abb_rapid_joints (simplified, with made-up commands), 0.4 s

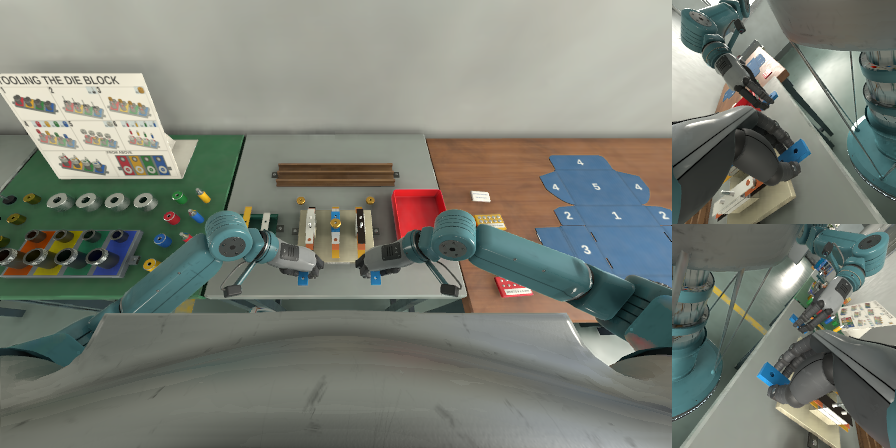R joints 26 48 -60 126 57 -58 -26, 268 -99 65, 0 0 -100, 5 100 0, 20, tips 15 30 125, 24 65 125, 6 65 125. L joints 9 33 -40 126 51 -74 -36, 267 80 65, 0 0 -100, -5 100 0, 20, tips 15 -28 124, 24 -63 126, 7 -64 126. Torso joints 373. Base. Head 0 62. Camera 111 0 611, 47 0 -88, 0 -100 0
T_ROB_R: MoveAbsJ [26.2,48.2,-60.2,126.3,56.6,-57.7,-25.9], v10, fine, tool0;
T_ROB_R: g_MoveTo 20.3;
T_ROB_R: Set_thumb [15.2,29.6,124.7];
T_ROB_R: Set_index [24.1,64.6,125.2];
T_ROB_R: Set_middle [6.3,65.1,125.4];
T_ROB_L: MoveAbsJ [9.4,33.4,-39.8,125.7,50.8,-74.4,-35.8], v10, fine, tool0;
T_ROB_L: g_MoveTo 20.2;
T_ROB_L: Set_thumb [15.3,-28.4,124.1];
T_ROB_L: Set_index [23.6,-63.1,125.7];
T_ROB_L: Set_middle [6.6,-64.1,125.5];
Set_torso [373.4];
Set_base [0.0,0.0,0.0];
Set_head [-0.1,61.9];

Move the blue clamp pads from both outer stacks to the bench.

T_ROB_R: MoveAbsJ [23.4,46.1,-62.6,118.4,55.2,-51.9,-31.4], v150, fine, tool0;
T_ROB_R: g_MoveTo 5.3;
T_ROB_R: Set_thumb [16.1,36.2,122.7];
T_ROB_R: Set_index [23.5,62.2,124.5];
T_ROB_R: Set_middle [6.1,62.0,124.3];
T_ROB_L: MoveAbsJ [7.3,32.6,-41.8,117.8,49.5,-67.5,-41.8], v150, fine, tool0;
T_ROB_L: g_MoveTo 5.6;
T_ROB_L: Set_thumb [16.1,-35.4,122.4];
T_ROB_L: Set_index [23.2,-59.7,124.8];
T_ROB_L: Set_middle [6.5,-60.9,124.4];
Set_base [-0.1,0.0,0.0];
